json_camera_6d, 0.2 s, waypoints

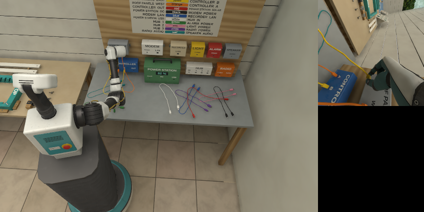R -347 -380 1630, 9 -12 99, -99 -12 7, 0, tips 15 37 125, 16 59 127, 6 45 64, -10 43 57, -22 42 51. Base. Camera 2168, 1 -60 -80
{"arm": {"position": [-0.347, -0.380, 1.630], "rotation": [-0.105, 0.986, 0.131, -0.991, -0.115, 0.071], "gripper": 0.000, "thumb": [0.015, 0.037, 0.125], "index": [0.016, 0.059, 0.127], "middle": [0.006, 0.045, 0.064], "ring": [-0.010, 0.043, 0.057], "little": [-0.022, 0.042, 0.051]}, "base": [0.000, 0.000, 0.000]}

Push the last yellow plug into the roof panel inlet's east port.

{"arm": {"position": [-0.347, -0.384, 1.631], "rotation": [-0.081, 0.987, 0.137, -0.995, -0.088, 0.049], "gripper": 0.000, "thumb": [0.016, 0.046, 0.122], "index": [0.018, 0.047, 0.123], "middle": [0.006, 0.045, 0.064], "ring": [-0.010, 0.043, 0.057], "little": [-0.022, 0.042, 0.052]}, "base": [0.000, 0.000, 0.000]}
